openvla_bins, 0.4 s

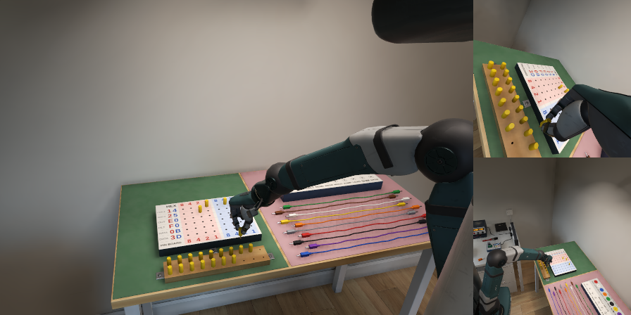R 12 198 922, -3 89 45, -67 -35 65, 0, tips 15 36 124, 16 57 125, 6 44 66. Camera 692, 3 -89 -45

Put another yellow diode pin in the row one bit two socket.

114 100 182 127 139 134 0 128 128 128 128 128 128 128 128 126
